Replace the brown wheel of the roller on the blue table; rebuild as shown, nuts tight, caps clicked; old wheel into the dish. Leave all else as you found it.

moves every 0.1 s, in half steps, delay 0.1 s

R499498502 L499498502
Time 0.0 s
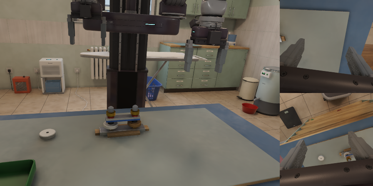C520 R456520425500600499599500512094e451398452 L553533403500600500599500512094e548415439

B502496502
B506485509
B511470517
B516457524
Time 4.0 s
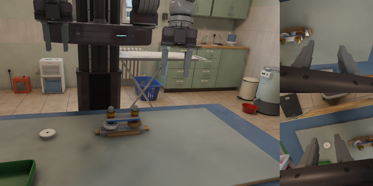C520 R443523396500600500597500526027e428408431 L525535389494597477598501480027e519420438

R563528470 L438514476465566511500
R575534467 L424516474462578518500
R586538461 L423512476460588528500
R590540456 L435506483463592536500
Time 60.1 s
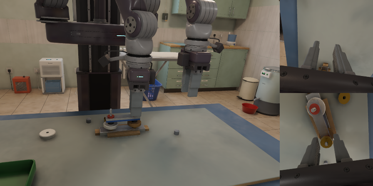C520 R501559375500600500509500600033e467451409 L541549393500600500526500403033e525439436

R497498501498624499500
R499498502500624500500
R499498502500624500500
R497498501500624500500
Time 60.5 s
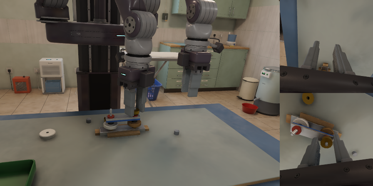C520 R501559375500600500584500555033e467451409 L541549393500600500526500403033e525439436

R497498501500624500500
R497498501499624502500
R497498501499624502500
R497498503498622499500
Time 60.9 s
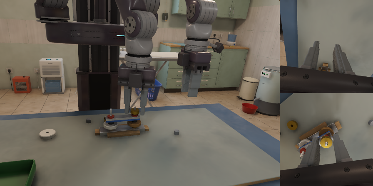C520 R501559375499600500595501469033e467452409 L541549393500600500526500403033e525439436

R497498501498624499500
R497498501498624499500
R499498502500624500500
R499498502500622500500
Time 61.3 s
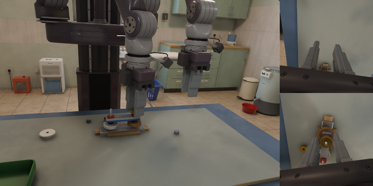C520 R501559375500600500535500406033e467451409 L541549393500600500526500403033e525439436

R497498501499624502500
R497498501497614501500
R497498501498574499500
hold
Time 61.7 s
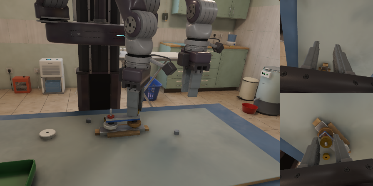C520 R501559375500600500455500411033e467451409 L541549393500600500526500403033e525439436

R497498503500504500500
hold
R499498502500492500488
R499498502500450500500
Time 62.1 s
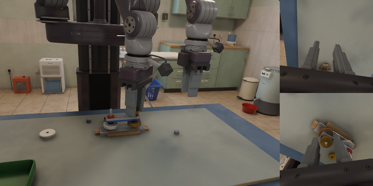C520 R501559375500600500450500413033e467451409 L541549393500600500526500403033e525439436

R497498501500404500500
R497498501500380500500
R497498501501378498500
R497498501503378499500
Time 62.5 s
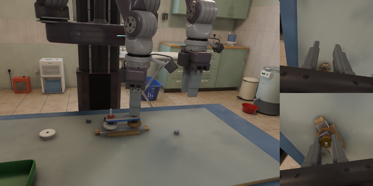C520 R501559375500600500515500401025e467451409 L541549393500600500526500403033e525439436

R497498501502376501500
R497498501500376500500
R497498501501376498500
R497498501503376499500
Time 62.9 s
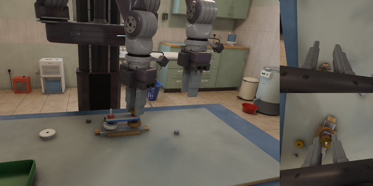C520 R501559375500600500587500450025e467451409 L541549393500600500526500403033e525439436

R497498501500376500500
R497498501500376500500
R497498503500376500500
R497498503500378500500
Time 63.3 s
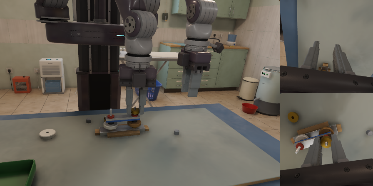C520 R501559375500600500593500536024e466451409 L541549393500600500526500403033e525439436

R497500503500376500500
R497500501502376501500
R497498501502376501500
R497498501500378500500
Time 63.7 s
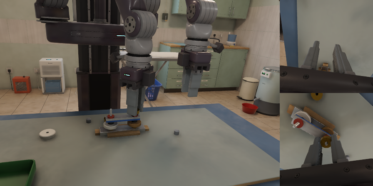C520 R501559375500600500530500595024e467451409 L541549393500600500526500403033e525439436

R497500503500376500500
R497500501500376500500
R497500501503376499500
R497498501503376499500
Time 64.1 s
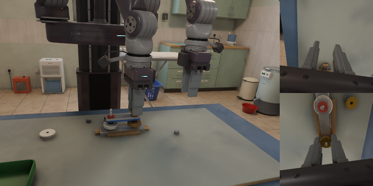C520 R501559375500600500445500583024e467451409 L541549393500600500526500403033e525439436

R497500501500376500500
R497500501500376500500
R497500501501376498500
R497500501501378498500
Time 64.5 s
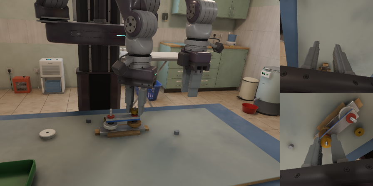C520 R501558375500600500400500508024e467451409 L541549393500600500526500403033e525439436

R497500501500384500500
R497500501500426500500
R497500501500472500500
hold
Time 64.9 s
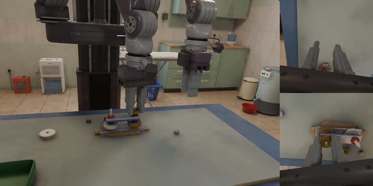C520 R501558375500600500416500446024e467451409 L541549393500600500526500403033e525439436

hold
R497500501500550500509
R499500502500600500500
R497500501500624500500
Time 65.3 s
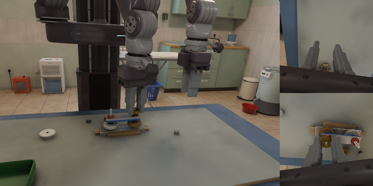C520 R501559375500600500406500465033e467452409 L541549393500600500526500403033e525439436

R497498501498624499500
R497496501498624499500
R499496502499624502500
R499498502499624502500
